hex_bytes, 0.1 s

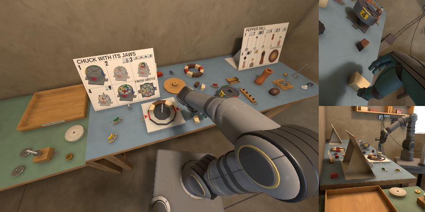R 212 524 317, 0 100 1, 100 0 7, 46, tips 12 10 105, 18 68 105, 3 69 106. Base. Camera 1430, 0 81 59, 100 0 0

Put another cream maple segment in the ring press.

7FC7FC84E7FF8017E484880181F8008007E08008007D97FA800800800
